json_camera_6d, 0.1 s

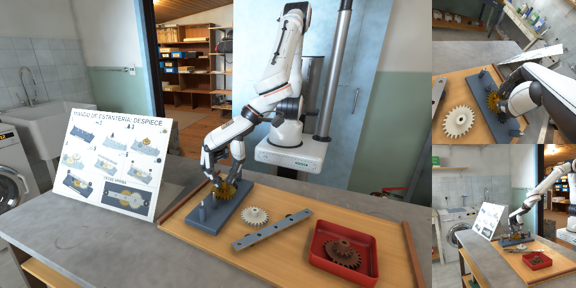R 22 105 654, 2 92 38, -100 3 -2, 10, tips 21 49 176, 34 81 179, 9 80 176, -14 61 80, -31 60 72. Base. Camera 1306, -2 -92 -38
{"arm": {"position": [0.022, 0.105, 0.654], "rotation": [0.026, 0.382, -0.924, -0.999, 0.032, -0.015], "gripper": 0.010, "thumb": [0.021, 0.049, 0.176], "index": [0.034, 0.081, 0.179], "middle": [0.009, 0.080, 0.176], "ring": [-0.014, 0.061, 0.080], "little": [-0.031, 0.060, 0.072]}, "base": [0.000, 0.000, 0.000]}

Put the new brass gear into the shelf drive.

{"arm": {"position": [0.021, 0.113, 0.657], "rotation": [0.025, 0.381, -0.924, -0.999, 0.030, -0.014], "gripper": 0.000, "thumb": [0.026, 0.069, 0.170], "index": [0.030, 0.066, 0.173], "middle": [0.008, 0.074, 0.174], "ring": [-0.014, 0.061, 0.080], "little": [-0.031, 0.060, 0.073]}, "base": [0.000, 0.000, 0.000]}
